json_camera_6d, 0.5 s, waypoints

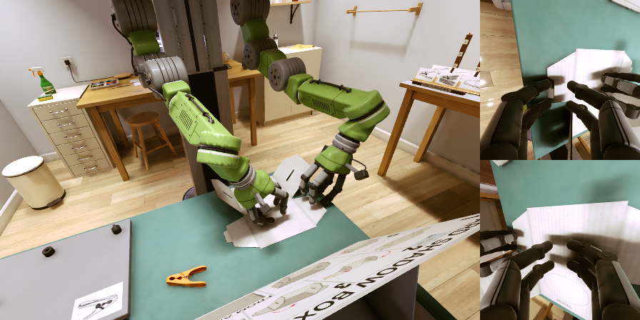R 88 133 584, 51 60 61, -78 62 4, 21, tips 18 -18 147, 18 18 146, -18 18 147, -18 -18 146. L 205 99 612, -35 85 39, -87 -13 -48, 24, tips 18 18 147, 18 -22 148, -18 -22 148, -18 18 147. Base. Camera 467, -7 -82 -56
{"right": {"position": [0.088, 0.133, 0.584], "rotation": [0.354, 0.503, -0.788, -0.784, 0.620, 0.043], "gripper": 0.021, "thumb": [0.018, -0.018, 0.147], "index": [0.018, 0.018, 0.146], "middle": [-0.018, 0.018, 0.147], "ring": [-0.018, -0.018, 0.146]}, "left": {"position": [0.205, 0.099, 0.612], "rotation": [0.360, 0.508, -0.783, -0.865, -0.132, -0.484], "gripper": 0.024, "thumb": [0.018, 0.018, 0.147], "index": [0.018, -0.022, 0.148], "middle": [-0.018, -0.022, 0.148], "ring": [-0.018, 0.018, 0.147]}, "base": [0.000, 0.000, 0.000]}

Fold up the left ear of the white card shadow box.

{"right": {"position": [0.089, 0.137, 0.592], "rotation": [0.354, 0.506, -0.786, -0.781, 0.623, 0.049], "gripper": 0.024, "thumb": [0.018, -0.018, 0.147], "index": [0.018, 0.022, 0.148], "middle": [-0.018, 0.028, 0.149], "ring": [-0.018, -0.018, 0.147]}, "left": {"position": [0.199, 0.082, 0.598], "rotation": [0.361, 0.506, -0.783, -0.754, -0.335, -0.564], "gripper": 0.014, "thumb": [0.018, 0.018, 0.147], "index": [0.018, -0.012, 0.145], "middle": [-0.018, -0.014, 0.145], "ring": [-0.018, 0.018, 0.147]}, "base": [0.000, 0.000, 0.000]}
